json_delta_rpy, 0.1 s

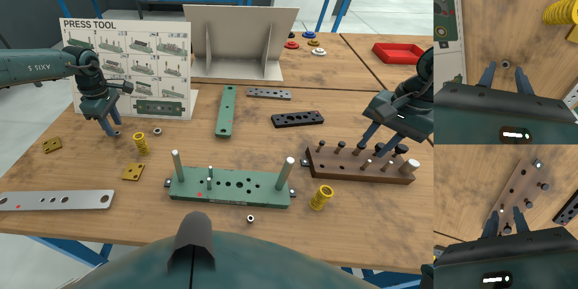R 389 -400 966, 0 0 -100, 82 57 0, 32. L 596 270 892, 0 0 -100, -98 18 0, 42. Base. Head -5 48. Camera 108 -7 1321, 67 -6 -74, -9 -100 0

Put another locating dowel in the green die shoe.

{"right": {"position": {"x": -0.9, "y": -4.4, "z": -6.8}}}
